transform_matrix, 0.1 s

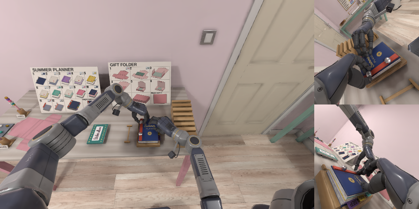R 538 -19 77, 55 55 -63, 45 45 77, 23, tips 15 28 124, 24 66 126, 6 66 125, -10 40 66, -21 39 60. L 580 50 70, -1 0 -100, 11 99 0, 14, tips 15 -31 124, 24 -61 125, 6 -60 124, -10 -43 56, -22 -42 51. Base. Camera 114 -6 664, 71 -6 -70, -8 -100 0
right matrix: -0.709 0.446 0.545 0.538 0.705 0.451 0.547 -0.019 -0.002 0.773 -0.635 0.077; gripper: 0.023; thumb: 0.015 0.028 0.124; index: 0.024 0.066 0.126; middle: 0.006 0.066 0.125; ring: -0.010 0.040 0.066; little: -0.021 0.039 0.060
left matrix: -0.994 0.107 -0.005 0.580 0.107 0.994 -0.003 0.050 0.005 -0.004 -1.000 0.070; gripper: 0.014; thumb: 0.015 -0.031 0.124; index: 0.024 -0.061 0.125; middle: 0.006 -0.060 0.124; ring: -0.010 -0.043 0.056; little: -0.022 -0.042 0.051
base: 0.000 0.000 0.000

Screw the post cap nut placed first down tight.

right matrix: -0.709 0.451 0.542 0.538 0.705 0.455 0.543 -0.019 -0.002 0.768 -0.641 0.072; gripper: 0.037; thumb: 0.013 0.014 0.125; index: 0.024 0.066 0.125; ring: -0.010 0.040 0.065
left matrix: -0.992 -0.128 -0.006 0.580 -0.128 0.992 0.004 0.050 0.005 0.005 -1.000 0.070; gripper: 0.018; index: 0.024 -0.064 0.125; middle: 0.006 -0.062 0.124; ring: -0.011 -0.043 0.056; little: -0.021 -0.041 0.051
